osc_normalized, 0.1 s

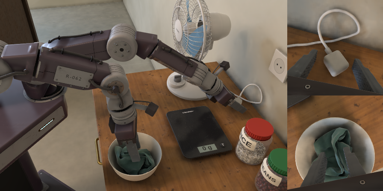R 449 163 78, 16 8 -98, 53 -85 2, 37. L 628 588 32, 50 55 -67, 74 -67 0, 75. Camera 729 -243 711, -40 65 -65, 85 53 0

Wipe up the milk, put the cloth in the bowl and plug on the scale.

[-0.010, 0.000, 0.097, -0.006, 0.010, 0.001, 0.28, 0.011, 0.013, -0.011, -0.004, 0.005, 0.005, 0.00]
